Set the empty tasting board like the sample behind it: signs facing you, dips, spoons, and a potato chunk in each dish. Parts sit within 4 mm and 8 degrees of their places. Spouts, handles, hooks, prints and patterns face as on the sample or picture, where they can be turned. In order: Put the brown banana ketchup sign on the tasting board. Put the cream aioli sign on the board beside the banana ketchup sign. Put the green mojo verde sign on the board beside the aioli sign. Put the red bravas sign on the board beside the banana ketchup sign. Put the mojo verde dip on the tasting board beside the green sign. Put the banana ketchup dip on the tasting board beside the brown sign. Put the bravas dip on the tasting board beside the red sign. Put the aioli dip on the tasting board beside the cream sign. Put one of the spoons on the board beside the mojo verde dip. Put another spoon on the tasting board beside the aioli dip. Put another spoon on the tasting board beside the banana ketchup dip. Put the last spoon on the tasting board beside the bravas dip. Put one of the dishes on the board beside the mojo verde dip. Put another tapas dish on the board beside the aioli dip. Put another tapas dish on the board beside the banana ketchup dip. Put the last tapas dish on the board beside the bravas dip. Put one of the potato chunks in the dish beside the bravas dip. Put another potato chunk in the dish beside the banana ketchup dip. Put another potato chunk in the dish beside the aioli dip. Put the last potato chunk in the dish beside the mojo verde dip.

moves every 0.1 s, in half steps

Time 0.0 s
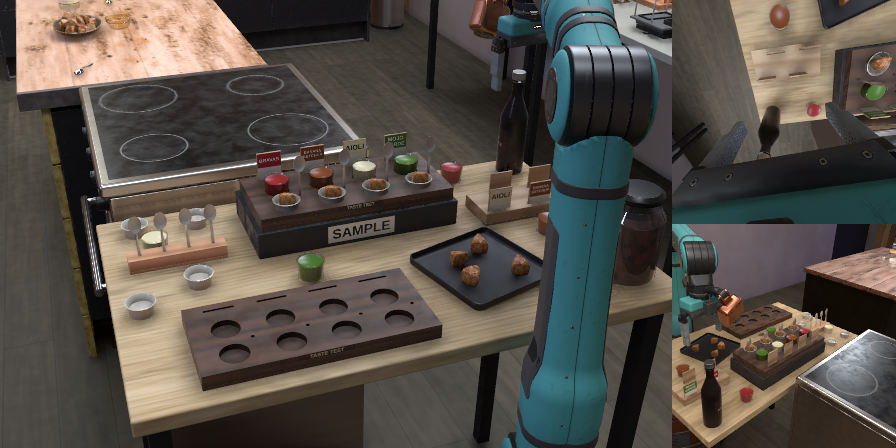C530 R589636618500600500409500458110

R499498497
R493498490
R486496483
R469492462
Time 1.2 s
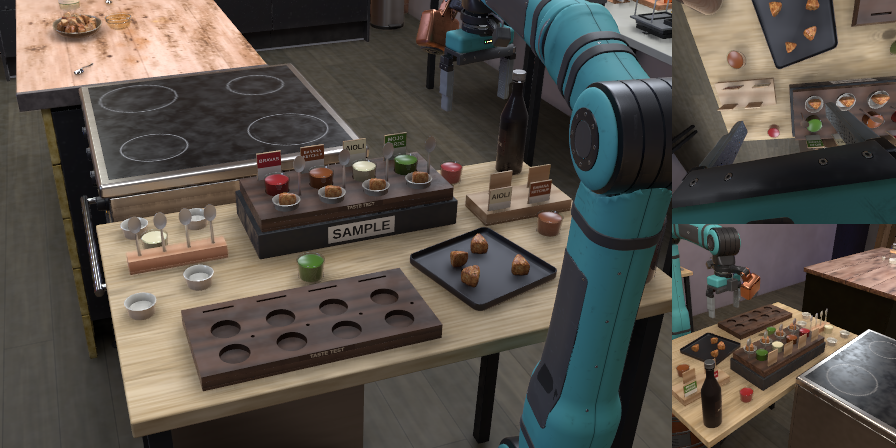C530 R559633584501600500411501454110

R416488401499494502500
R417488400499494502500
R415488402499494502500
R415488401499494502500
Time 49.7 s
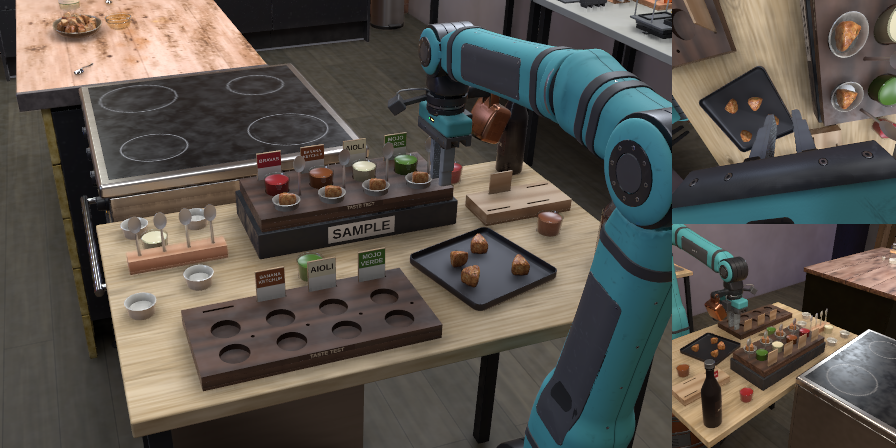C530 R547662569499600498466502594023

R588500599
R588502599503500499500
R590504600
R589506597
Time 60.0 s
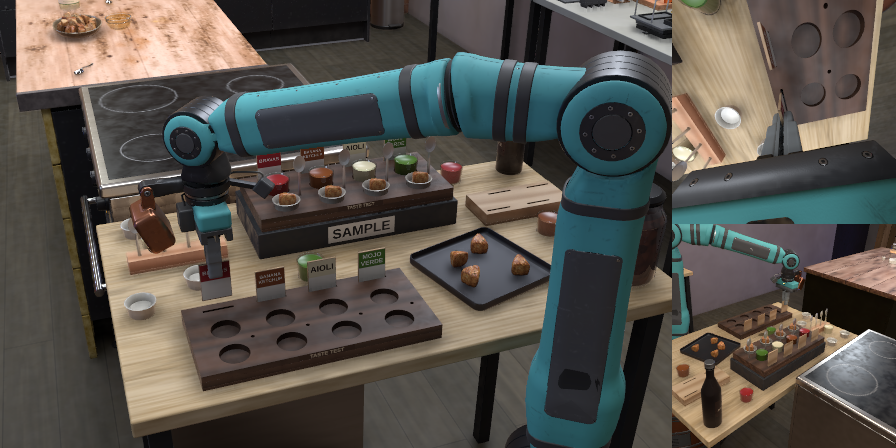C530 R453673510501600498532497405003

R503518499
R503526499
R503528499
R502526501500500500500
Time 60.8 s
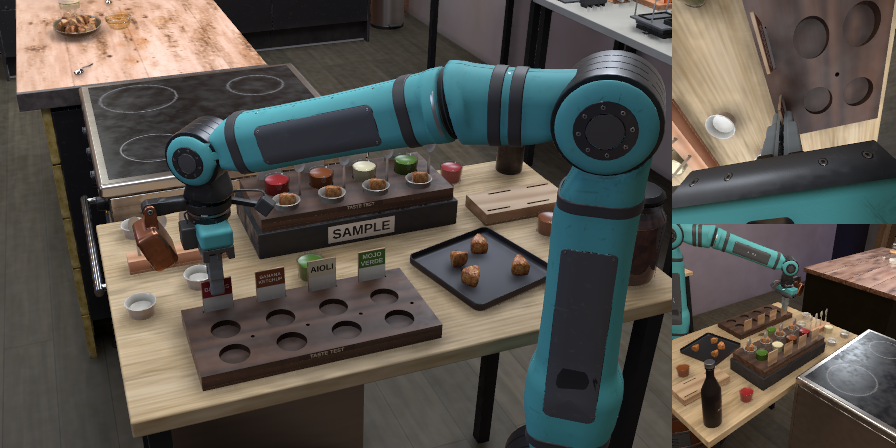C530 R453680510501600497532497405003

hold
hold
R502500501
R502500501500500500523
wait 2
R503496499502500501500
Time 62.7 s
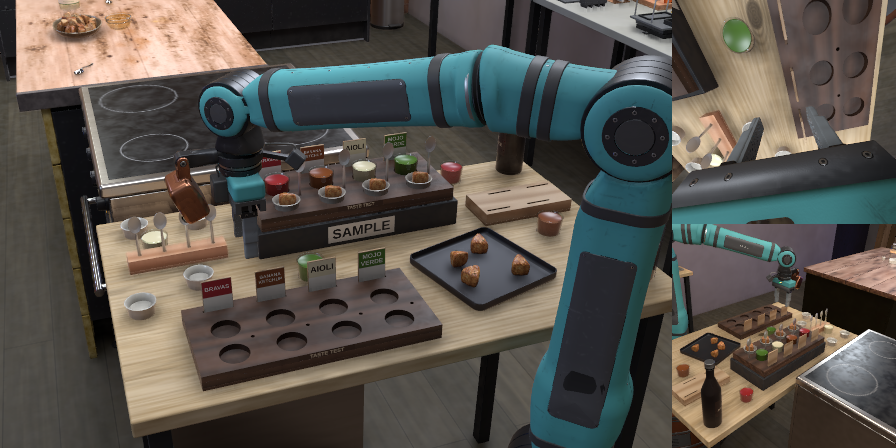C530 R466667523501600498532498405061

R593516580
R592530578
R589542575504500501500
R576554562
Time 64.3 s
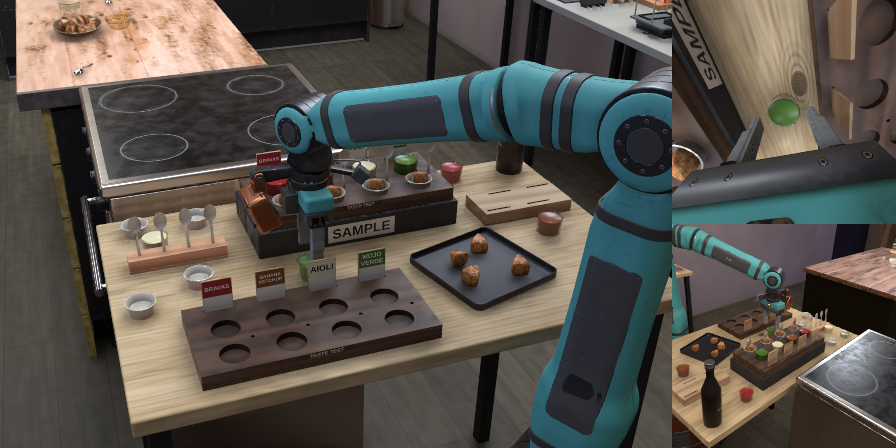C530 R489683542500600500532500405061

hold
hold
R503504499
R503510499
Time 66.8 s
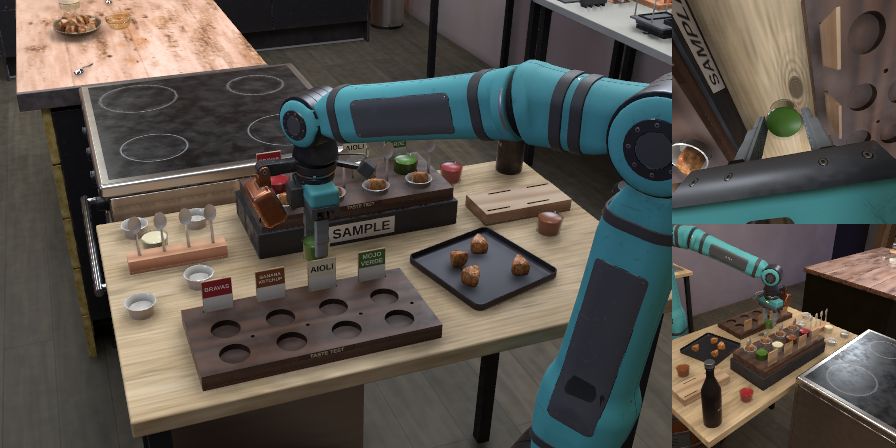C530 R492677541500600500533500405048

R567406460
R575422443
R580450426
R580476415
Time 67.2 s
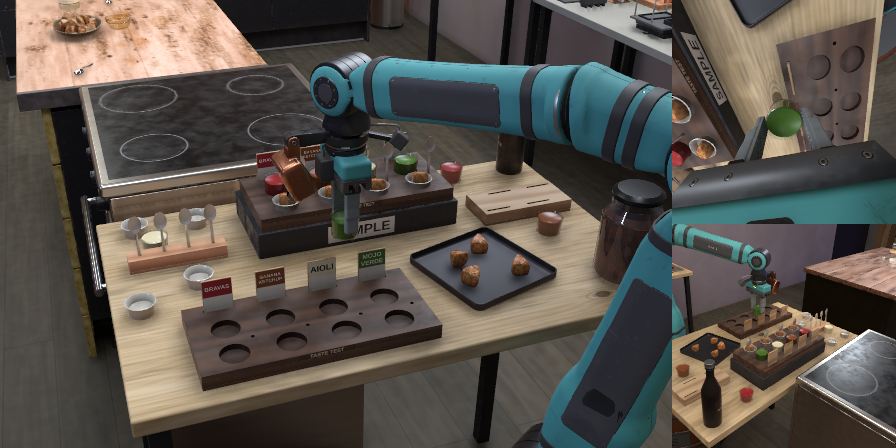C530 R505663531500600500532500405048

R574510420
R563536433
R547562455
R532574475
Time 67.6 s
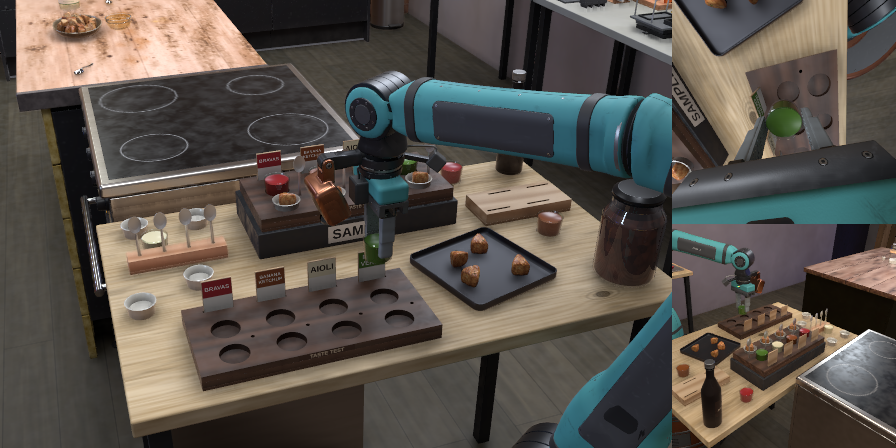C530 R517668519500600500532500405048

R516566491
R508546496
R503522499
hold
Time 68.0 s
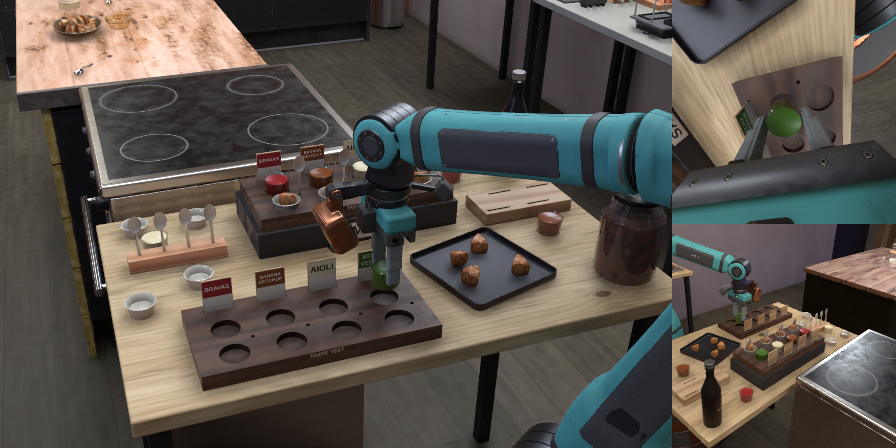C530 R519678518500600500533500405048

hold
hold
R501506498
R501514498
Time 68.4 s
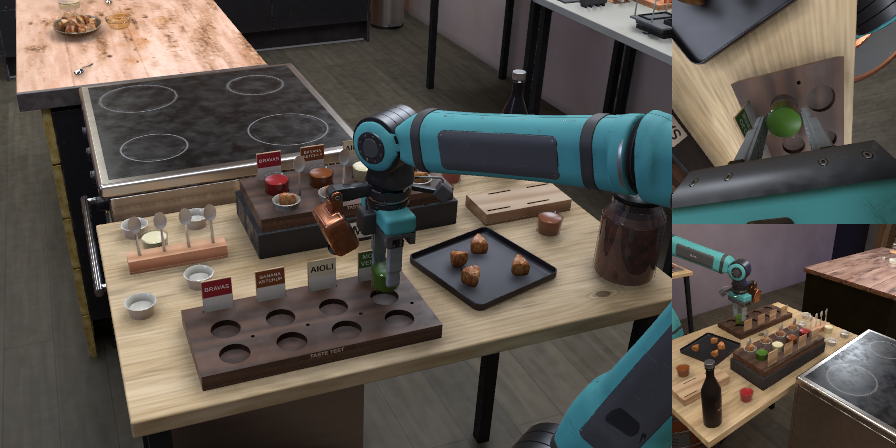C530 R519679518500600500532500405048

R501526498
R501530498
R501528498
R501522498
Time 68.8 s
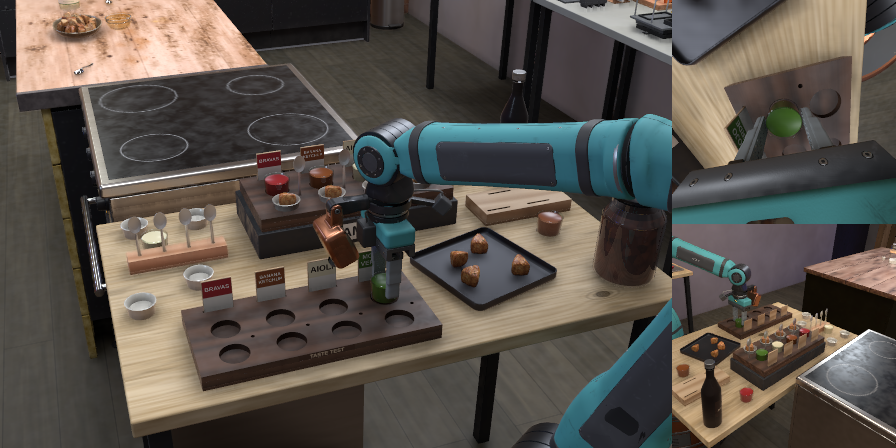C530 R519685518500600500532500405048

R501514498
hold
hold
hold
R500498500500500500511
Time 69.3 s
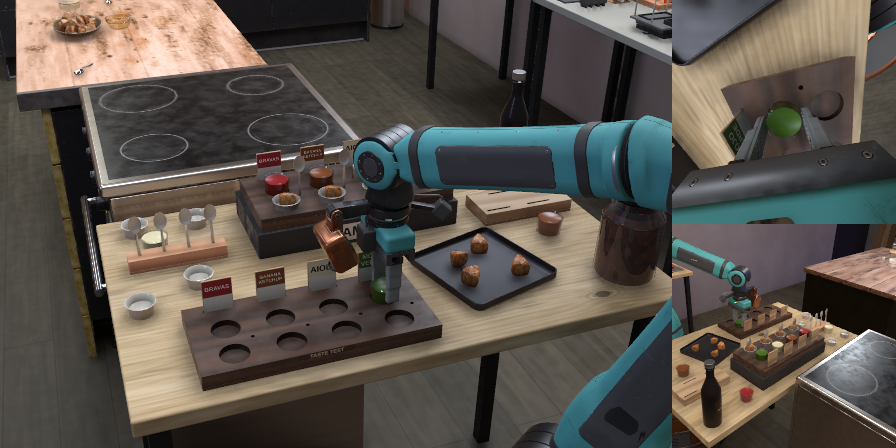C530 R519686518500600500532500405048

hold
hold
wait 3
R501486498
R501470498
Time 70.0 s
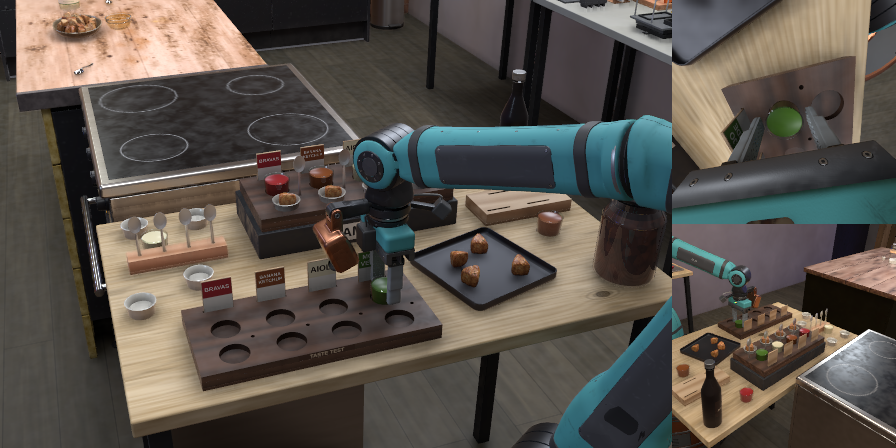C530 R519686518500600499532499405059

R508444501
R521428505
R547424518500504500500
R571432535500508500500
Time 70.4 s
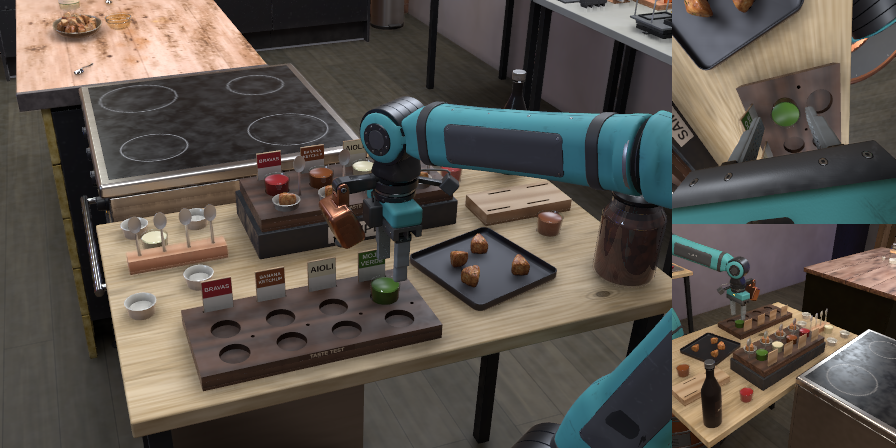C530 R523674519500600499532500405059

R586452550501510498500
R594472562501512498500
R594488568501512498500
R594498572501512498500
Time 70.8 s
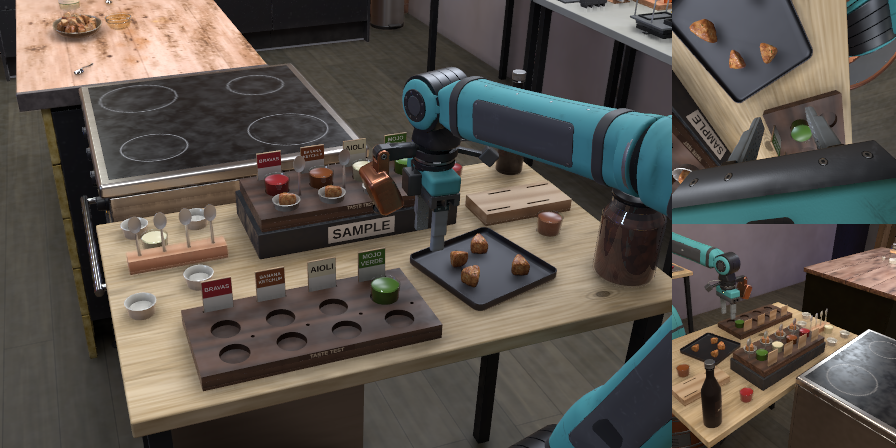C530 R539668529499600499525499403059

R594502576501512498500
R598504579502514499500
R601506582502514498500
R604506582503514496500
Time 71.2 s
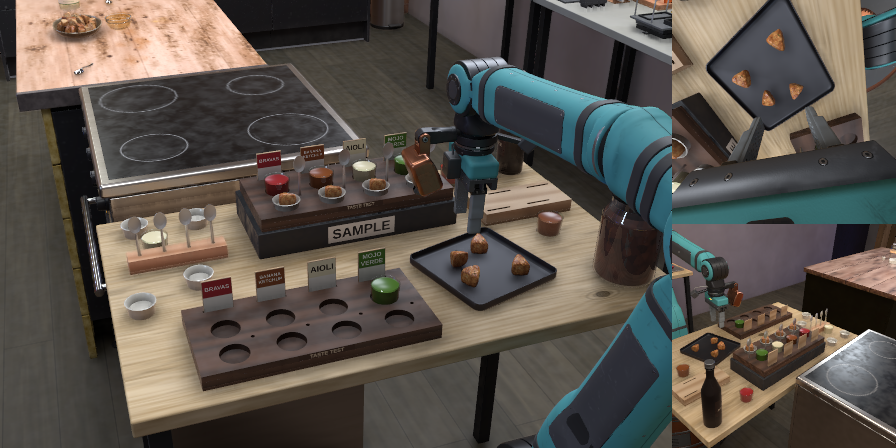C530 R556668543499600499517500401059

R603506583501514496500
R603506582500514498500
R602508582500514498500
R602510583502514498500
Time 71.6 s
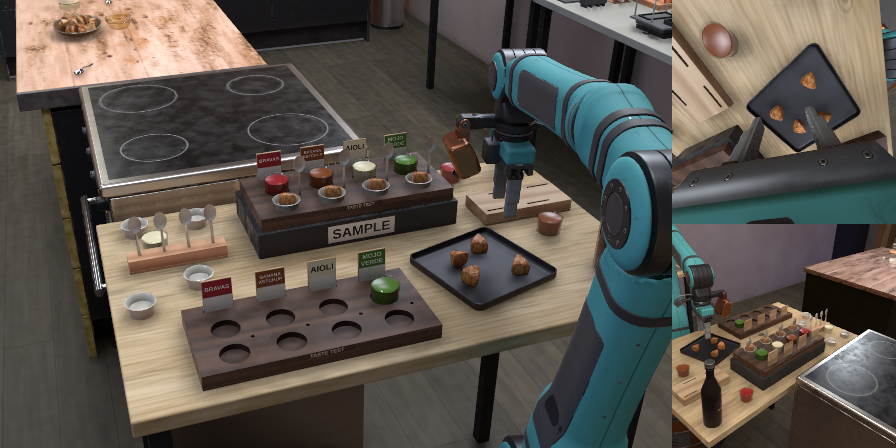C530 R574669558499600499509499400059

R601516583502514496500
R601522581500512498500
R591536572500510498500
R577552560500508498500
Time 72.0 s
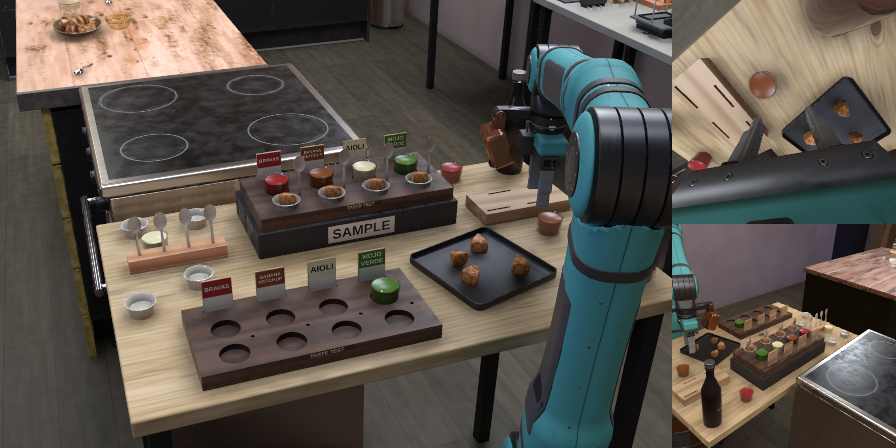C530 R592673573499600499501499400059

R554556540
R530550522
R510532508
hold
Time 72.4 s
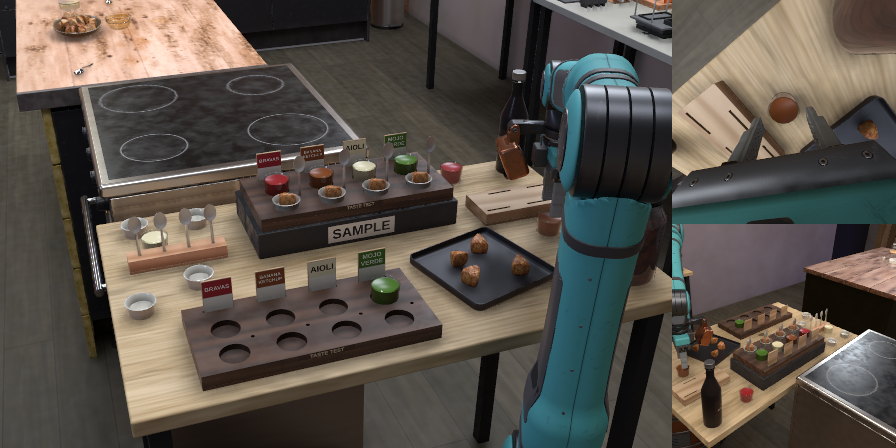C530 R599682579500600499499499400059

hold
hold
hold
R500500498
R500504498
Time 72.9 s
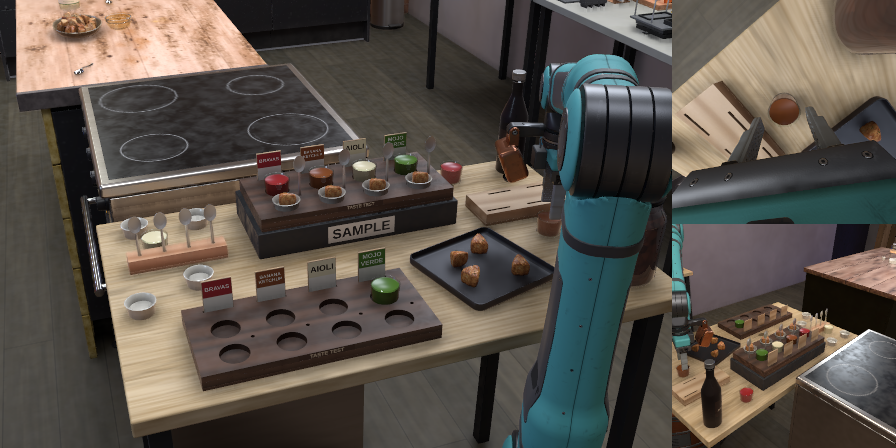C530 R599683579500600500499500400059

R502512498
R502522498
R500530498
R500528498
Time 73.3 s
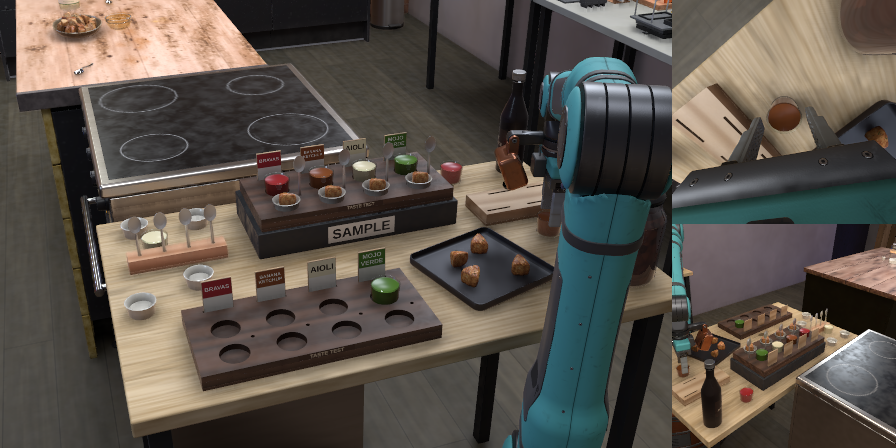C530 R599687579500600499499499400059

R500520498502502500497
R500510498
R500504496500500500497
hold
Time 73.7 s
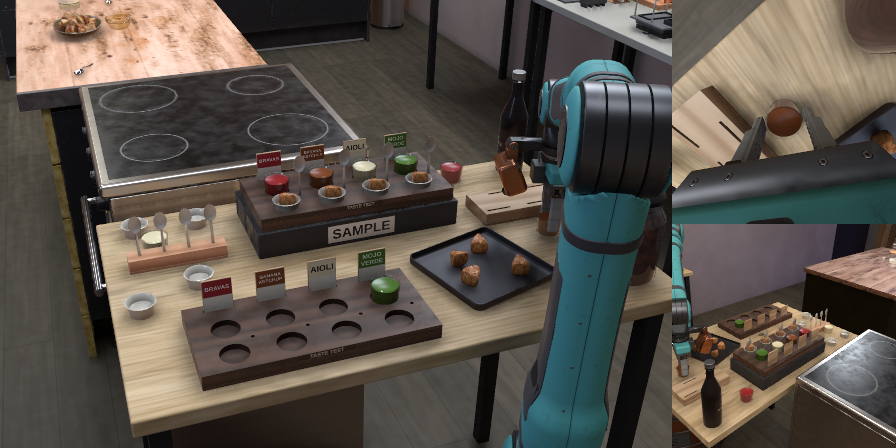C530 R599690579500600500498500400053

R500500498500500500497
hold
R500498498500500500497
hold
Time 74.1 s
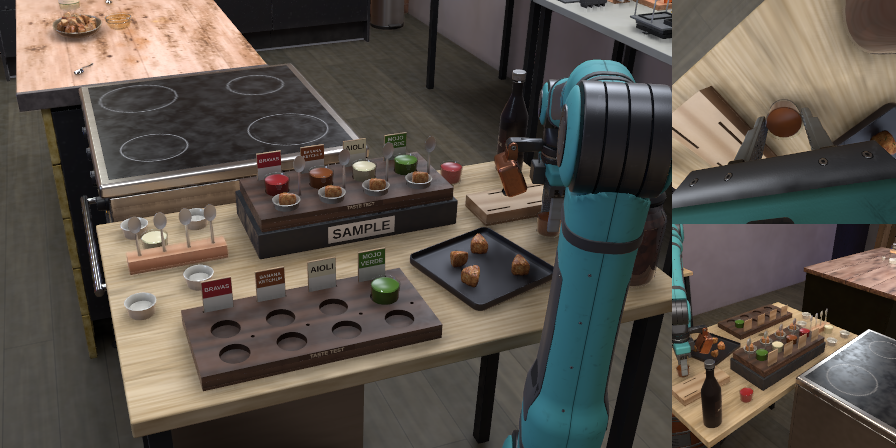C530 R599690579500600500498500400048

R500496498500500500497
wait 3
R498484498
R496470496
R480448484
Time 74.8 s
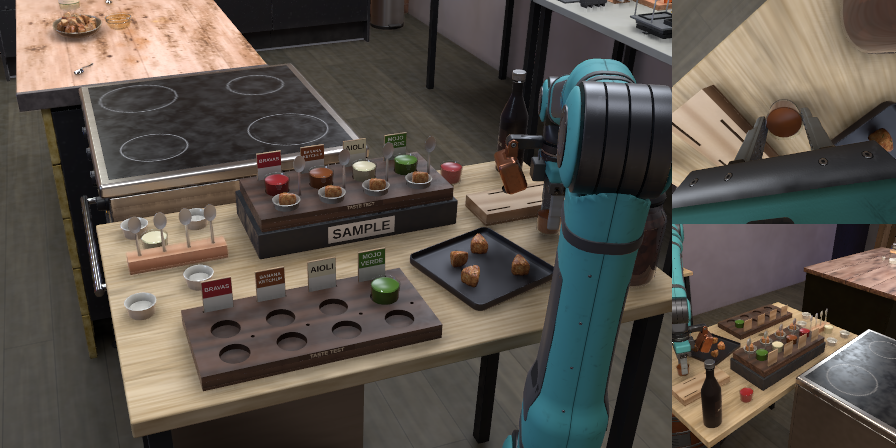C530 R599688579500600500498500400048

R459436471
R431434453500504500500
R411442442502506500500
R398454433500508500500
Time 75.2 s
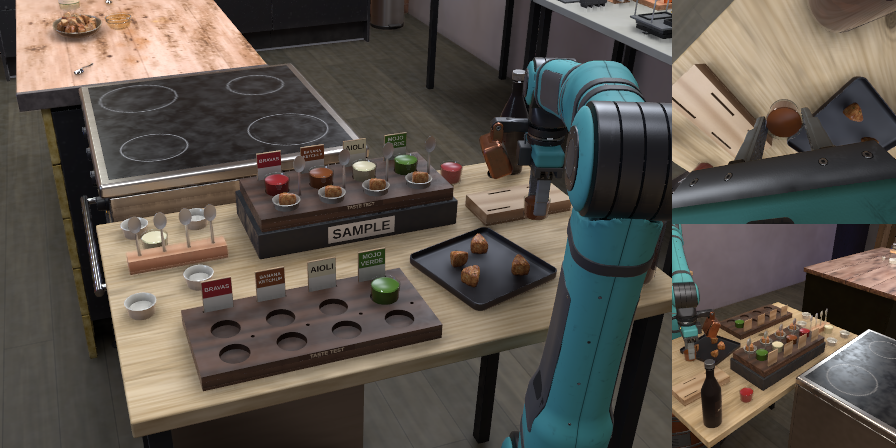C530 R588677572500600500496500400048

R393462428500508502500
R392468427500510502500
R391472427500510502500
R392478426500510502500
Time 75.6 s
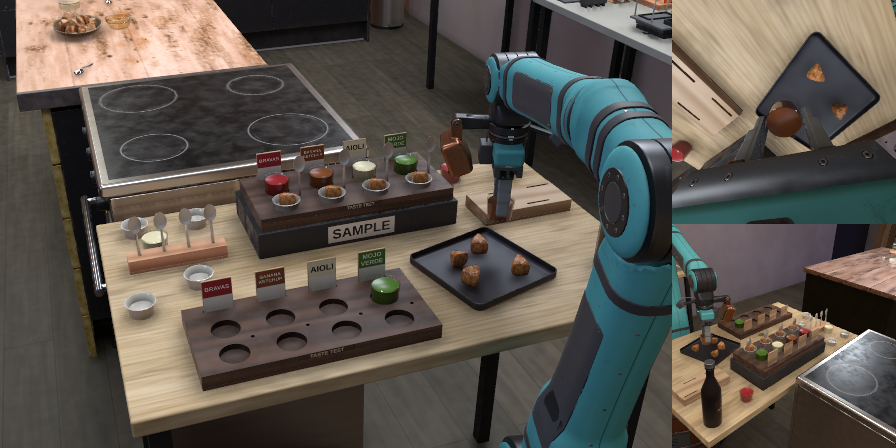C530 R569671559501600500490501400048

R390480426498510502500
R389482428498510502500
R390482427500510502500
R390482427500510502500
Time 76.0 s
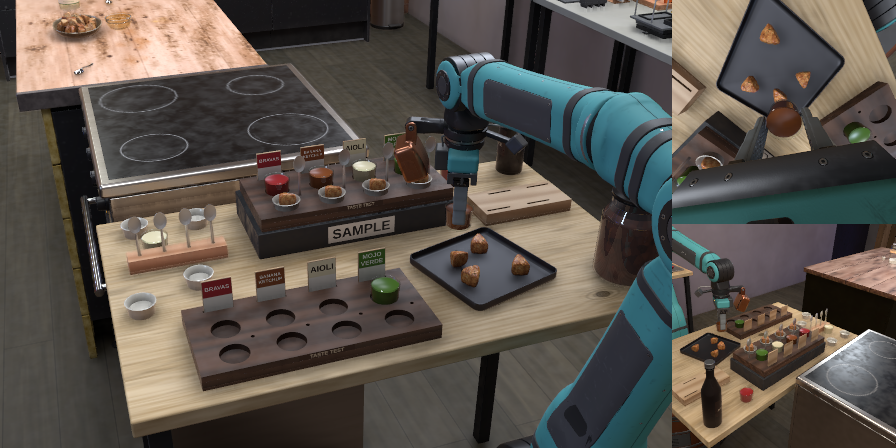C530 R549668546501600500484500401048

R389482427498510502500
R388482429498510502500
R388484428498510502500
R390486425498510502500
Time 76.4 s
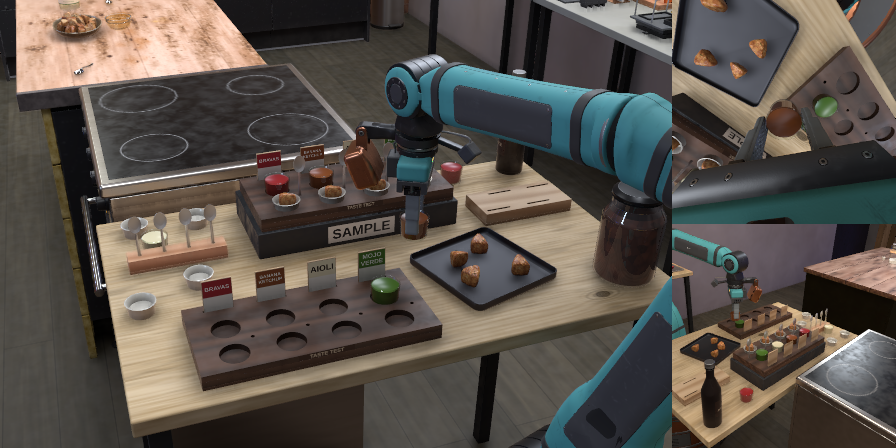C530 R529665533501600500478501402048

R391490424498510502500
R389496424498510500500
R388500426498512501500
R385506430499512502500
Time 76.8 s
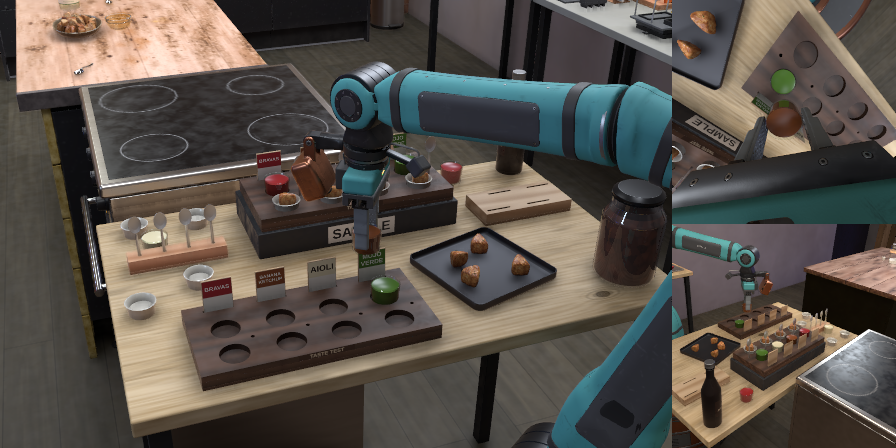C530 R509664520501600500472500404048

R384510432499510502500
R383518436499508503500
R387528441500508500500
R404546451
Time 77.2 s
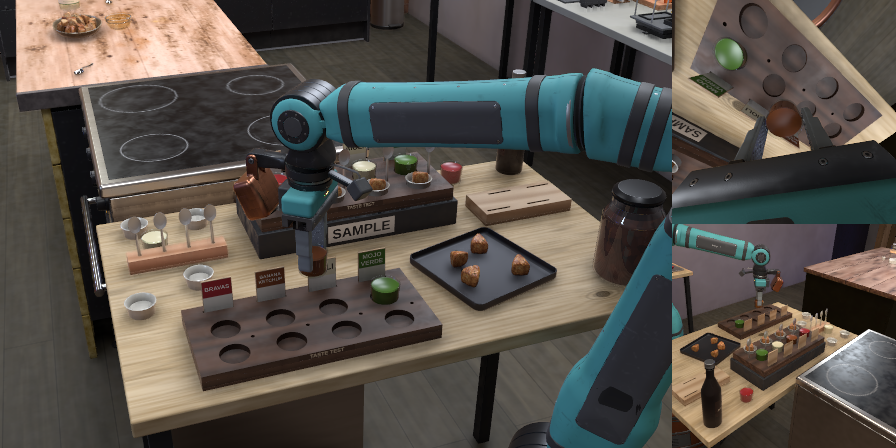C530 R488667509501600500466500406048

R427560463499504503500
R457558477
R481544490499502503500
R496524495
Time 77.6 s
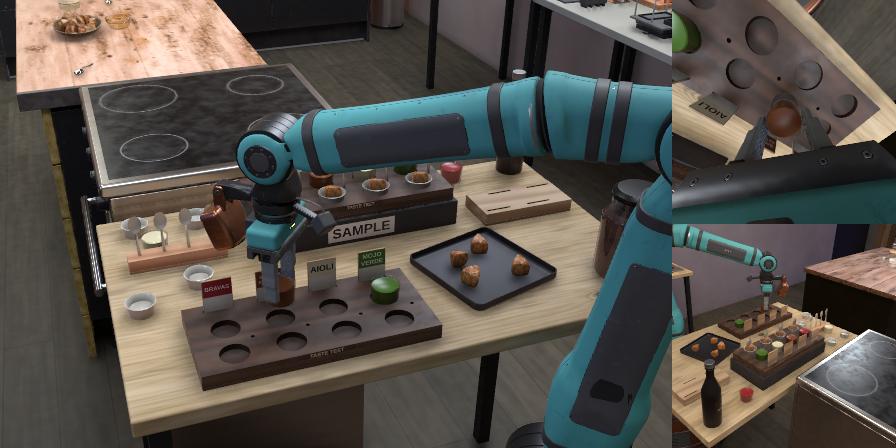C530 R478677504500600500464500407048

hold
hold
hold
R500506500
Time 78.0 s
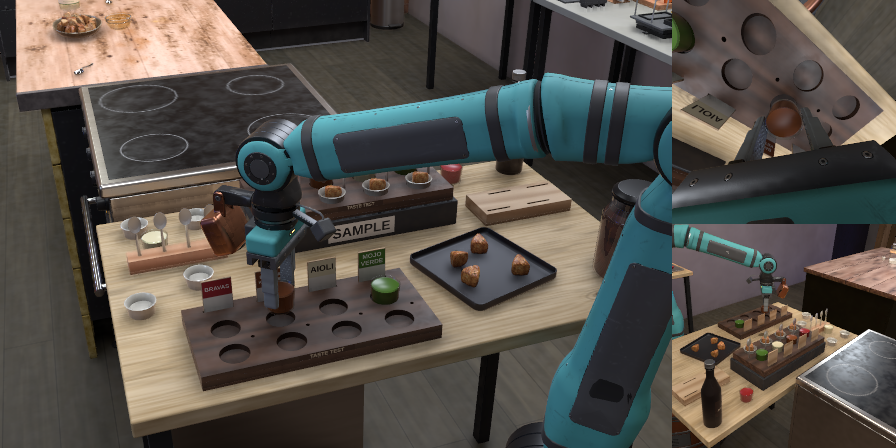C530 R478678503500600500464500407048

R501514502
R501526502
R502530499
R501530497
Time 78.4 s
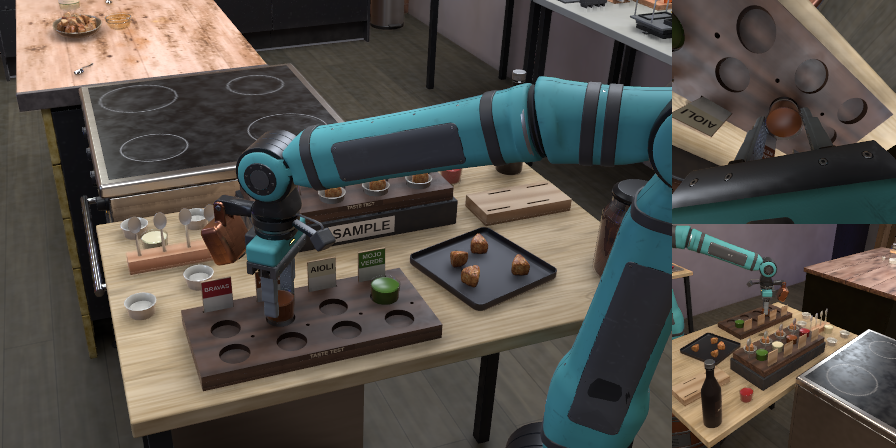C530 R478684504500600500464500407048

R503524497
R502512499
hold
hold
hold
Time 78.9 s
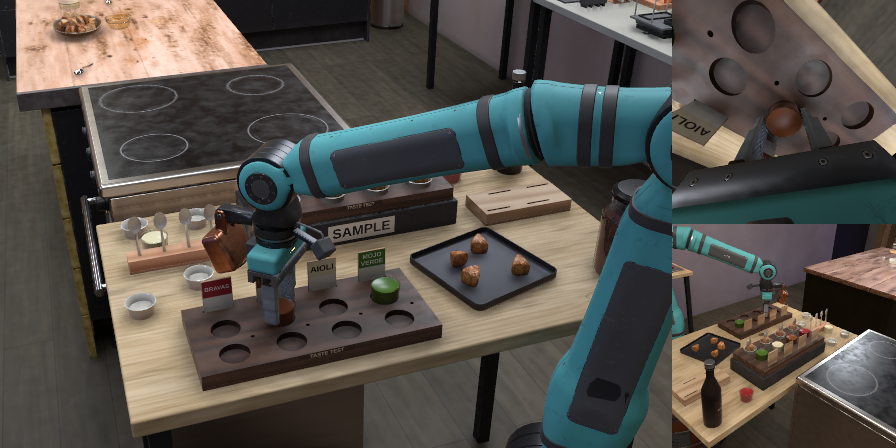C530 R478686504500600500464500407048

R502498499500500500511
hold
hold
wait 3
R501486497
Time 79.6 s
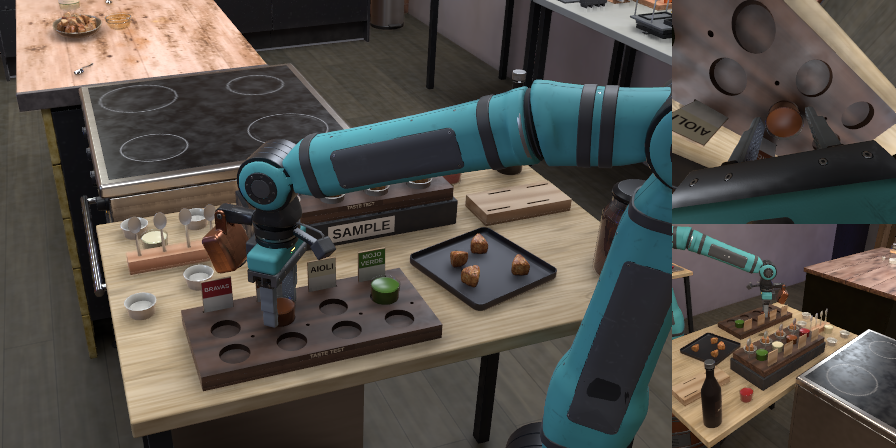C530 R478686504500600500464500407059

R502470499
R508442503
R518422512
R539416530502502499500
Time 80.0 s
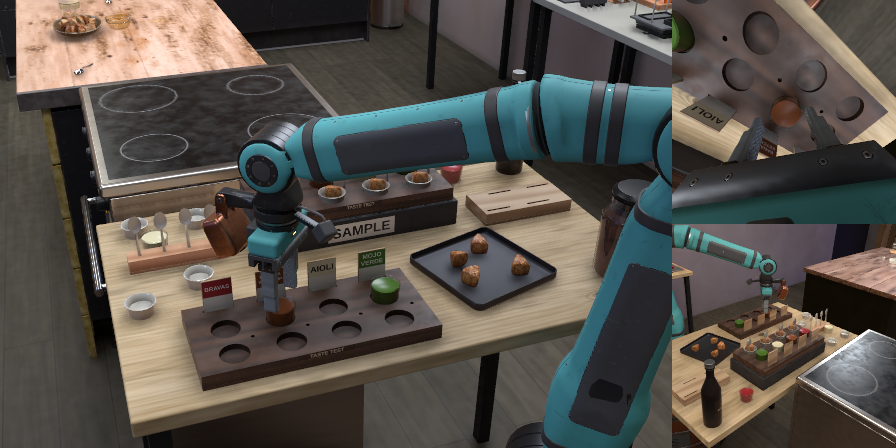C530 R479680504500600500464500407059

R561422552503504501503
R578442573503506501500
R585460584503508503500
R587480592503508503500
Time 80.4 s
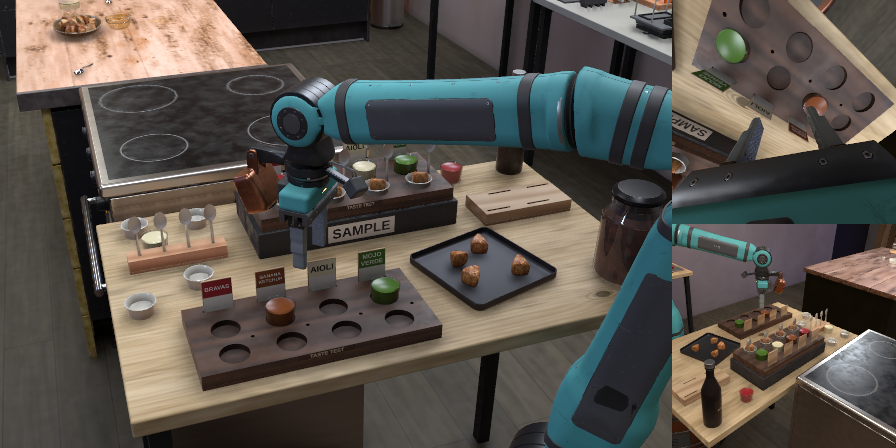C530 R491666516499600501461500408062

R588492595503508503500
R587500597503508503500
R585502600506508504500
R584504600506510504500
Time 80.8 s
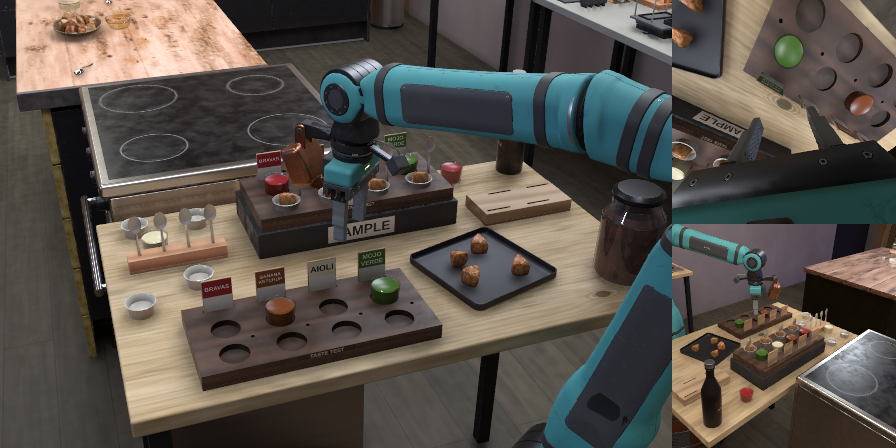C530 R507666534496600502456500410062

R586506598506510504500
R586508600504510503500
R584506600504508503500
R584504600505508502500
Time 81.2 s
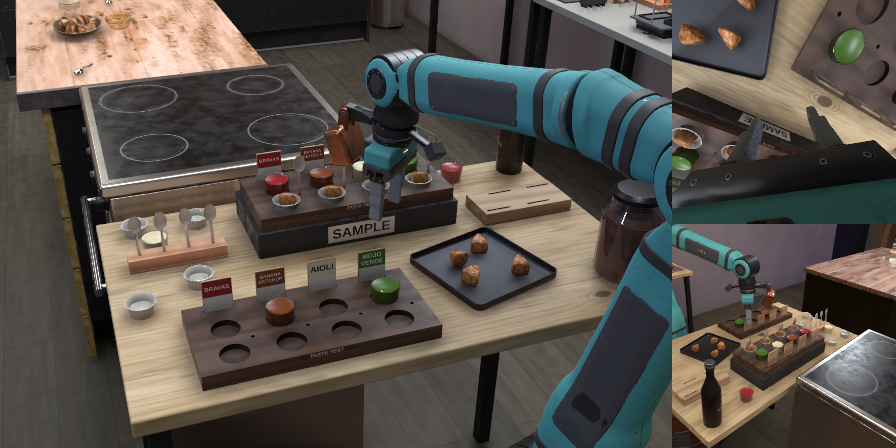C530 R522667552493600504451500413062

R585504599506508503500
R586504601505510504500
R585504600504510502500
R584502601504510502500
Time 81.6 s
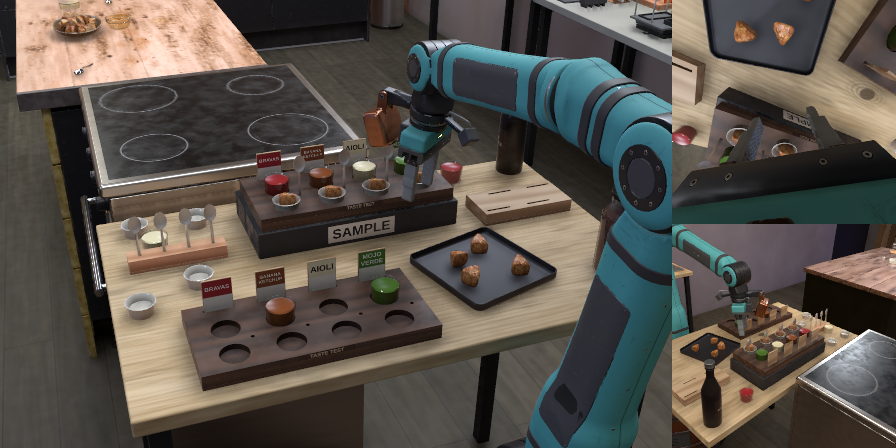C530 R537667570490599507446501416062

R585500603504508502500
R583500603505508504500
R579502606505508504500
R571504609505510504500
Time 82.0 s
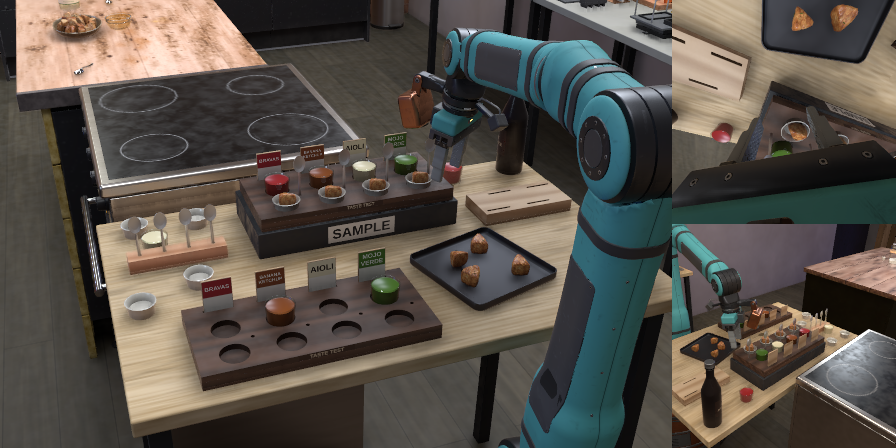C530 R552667589488599510442501419062

R563506615502510503500
R546512620502510503500
R529518624502508503500
R510524625504508505500
